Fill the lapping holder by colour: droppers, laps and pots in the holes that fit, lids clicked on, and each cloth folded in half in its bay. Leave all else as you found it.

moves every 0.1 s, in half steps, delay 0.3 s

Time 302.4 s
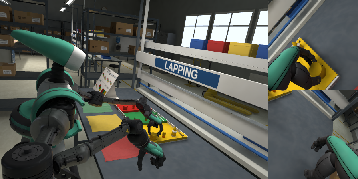C517 R529627406500600500593500537060t515509624i523585625m507584625r490540566l478539560e451578333 L549647511500600500401500488037t515480624i523429626m506429625r490457556l478459551e448612546

Lt504469490i498516495
L500506500t504467490i498517495m500515495
L500512500
L500516500
L500520500
L500524500
L500528500
L497532501
L500532500
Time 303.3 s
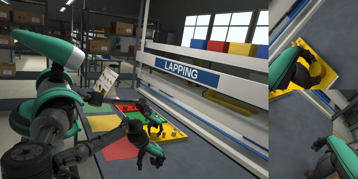C517 R528627406500600500593500537060t515509624i523585625m507584625r490540566l478539560e451578333 L549648511501600500401501488036t515481624i523430625m506430625r490457556l478459551e448612546

L500534500
hold
L498536499
hold
L498536499
hold
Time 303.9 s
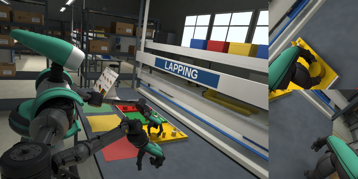C517 R528627406500600500593500537060t515509624i523585625m507584625r490540566l478539560e451578333 L549649511501600500401501488036t514481624i523430625m506431624r490457556l478459551e448613546

L498536499
L498538499
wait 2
L498530499
L498524499t503469491i499513497m499512497
L498518499t503472493i499512498m500511498
L498512499t503474493i499511498m500510498
L498508499t503475494i499510498m500509498
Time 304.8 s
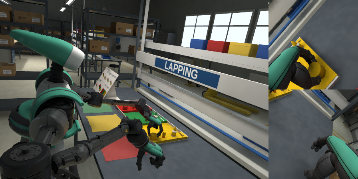C517 R528627406500600500593500537060t515509624i523585625m507584625r490540566l478539560e451578333 L549649511502600500401502488036t514481624i523431625m506431623r490457556l478459551e448613546

L498504499t503476495
L498502499t503477495
L498498499
L498498499t502478495
L498498499i499510498
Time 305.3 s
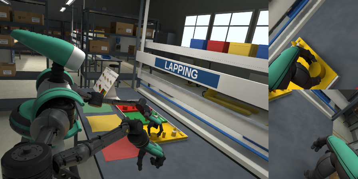C517 R529627406500600500593500537060t515509624i523585625m507584625r490540566l478539560e451578333 L549649511501600500401501488037t514481624i523430625m506430624r490457556l478459551e448613546

Lt501485497i500507498m500506498l500499500
hold
L500498500
hold
hold
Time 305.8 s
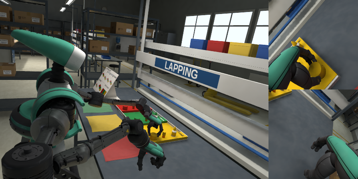C517 R529627406500600500593500537060t515509624i523585625m507584625r490540566l478539560e451578333 L549648511500600500401500488037t514481624i524429625m506430625r490457556l478458551e448613546

hold
L498502499t501489498i499506499m500505499
L498504499t500496500i500502500m500502500
Lt500501500i500499500m500499500
Lt500501500i500499500
Lt500501500i500498500m500498500
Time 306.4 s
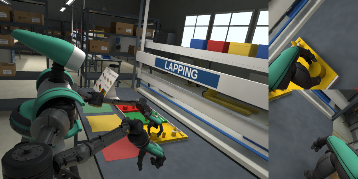C517 R529627406500600500593500537060t515509624i523585625m507584625r490540566l478539560e451578333 L549648511500600500401500488038t514482624i524429625m506429625r490457556l478458551e448613546

L500500500t500502500i500497500m500497500
L500492500t501505500i500494500m500493500r500501501l500501501
L500480500t501507500i500491500m500490500r500501502l501503503
L500468500t501505500r500502506l500501503
L499460502t500502500r500501504l501501505
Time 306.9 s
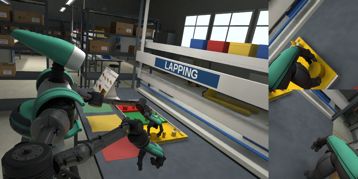C517 R529627406500600500593500537060t515509624i523585625m507584625r490540566l478539560e451578333 L549648511500600500401500488046t514485624i524425625m506425625r490457556l478458551e448613546

L493450501500502500500r500501506l501501504
L489446499500504500500m500500501r500501505l500501502
L479456497500508500500l500500502
L471472498500510500500l500500502
L471482498500510500500r500500501
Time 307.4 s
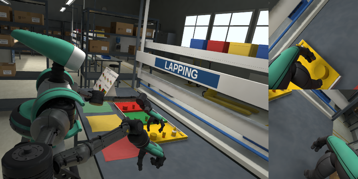C517 R529627406500600500593500537060t515509624i523585625m507584625r490540566l478539560e451578333 L548638511500600500401500490058t515490624i524418625m506417625r490459564l479461557e449609547

L479490497500508500500
L487496499l501500501
hold
hold
hold
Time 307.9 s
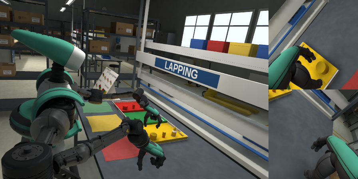C517 R529627406500600500593500537060t515509624i523585625m507584625r490540566l478539560e451578333 L542633510501600500400501497057t515490624i524418625m506417626r490460566l478461559e446609551

Rt501503500i500498500m500499500 L494498499500502500500
Rt501508500i500496500m500497500r500500499l501501498 L488498498500506500500
Rt500503500i500499500m500499500r500501500l501500500 L480498498500510500500
Rt500499500r500500501 L476496498500512500500
Rr500500501l500500501 L468496496500516500500e478498522
R499500502 L461496496500518500500
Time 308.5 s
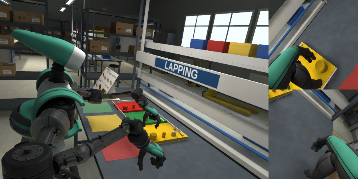C517 R529627406500600500593500537053t515514624i523582625m507582625r490540565l479539559e451578333 L540633510500600500400500500057t515490624i524418625m506417626r490460566l479461559e445610552

R499500511500496500500 L457496494499520502500
R499502522500490500500 L457496494499520502500
R501502535500484500500 L460496493499520502500
R502502545500480500500 L460498493500520500500
R500504560500474500500 L459500488500522500500
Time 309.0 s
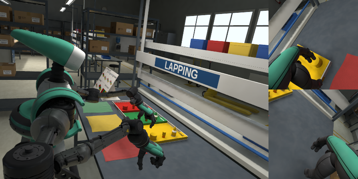C517 R529627408500600500592500538057t515511624i523583625m507583625r490540566l479539560e451578333 L531632509500600500401500514057t515490624i524418625m506417626r490460566l479461559e440610557

R499504571500470500500 L460502486499522502500
R500504576500468500500 L461504484499520502500
R500504576501466498500 L462506483499520502500
R500506576501466498500 L460506482500520500500
R500506576501468498500 L461504480500520500500
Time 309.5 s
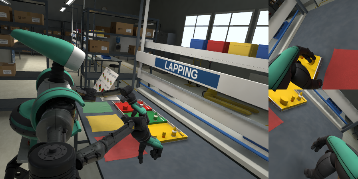C517 R529629424499600500580501559057t515511624i523583625m507583625r490540566l479539560e466579337 L520632506500600500406500533057t515490624i524418625m506417626r490460566l479461559e432611561

R500504576500468500500 L460506482500520500500
R500504576500468500500 L462506483499520502500
R500504576500466500500 L462506483499520502500
R500506576501466498500 L461506480499520502500
R499506575503468499500e555504552 L461506480500520500500
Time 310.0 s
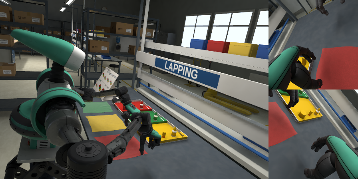C517 R529630443500600499560501580057t515511624i523583625m507583625r490540566l479539560e483581346 L510634501500600500413500549057t515490624i524418625m506417626r490460566l479461559e427613564

R497506574502468501500 L460504482500520500500
R494508570500468500500 L460504482500520500500
R490512566501466498500 L460504482500520500500
R490516561501466498500 L462506483499520502500
R489516560500468500500 L463506481499520502500
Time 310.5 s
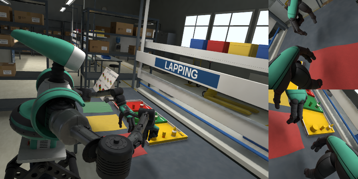C517 R529632462500600499534501594057t515511624i523583625m507583625r490540566l479539560e497583359 L500635496500600500423500564057t515490624i524418625m506417626r490460566l479461559e423614566

R489516560500468500500 L461506480500522500500
R488516562500468500500 L460506482500520500500
R486516561503466499500e526508559 L462508483500520500500
R486516561503466499500 L463510481499520502500
R489516560501468498500 L464516482499520502500
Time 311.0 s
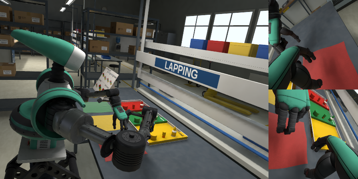C517 R527636478500600499506501600057t515511624i523583625m507583625r490540566l479539560e506586374 L490637492500600500436500577057t515490624i524418625m506417626r490460566l479461559e419614567

R489520560500468500500 L466524483500518500500
R489522560500468500500 L468530484500518500500
R486528557500470500500 L469534482500518500500
R487534548500474500500 L473530482498516499500
R488536537500480500500 L477526487498512499500
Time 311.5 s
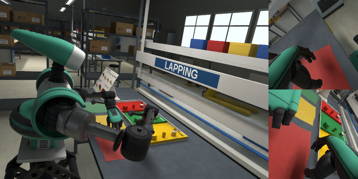C517 R524641493500600500476500597057t515511624i523583625m507583625r490540566l479539560e511590390 L482642487500600500450500586057t515490624i524418625m506417626r490460566l479461559e415616567

R491532527503486499500 L484520491500510500500
R494524519503490499500 L488514493
R497514510 L495506497500504500500
L498502499
hold
